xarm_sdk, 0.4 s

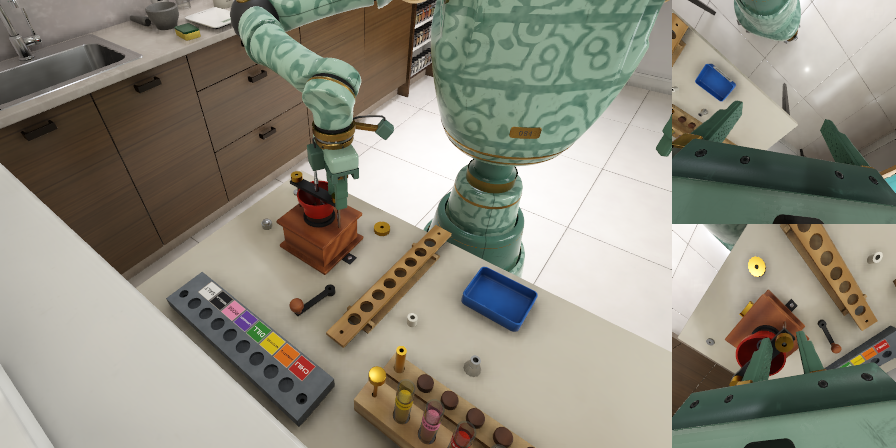R 340 -362 163, -1 0 -100, 90 43 -1, 35. L 362 181 308, 0 1 -100, 0 100 1, 110. Base. Camera 917 -271 654, -71 -12 -70, -13 99 -4
right.set_servo_cartesian([339.5, -362.5, 163.5, -179.6, -0.4, 115.2])
right.set_gripper_position(268)
left.set_servo_cartesian([362.3, 180.9, 308.0, 179.7, 0.0, 180.0])
left.set_gripper_position(850)
base.move(0.0, 0.0, 0.0)

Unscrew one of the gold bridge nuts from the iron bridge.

right.set_servo_cartesian([339.3, -362.1, 163.4, -179.6, -0.4, 115.2])
right.set_gripper_position(0)
left.set_servo_cartesian([362.5, 180.8, 307.9, 179.7, 0.0, 180.0])
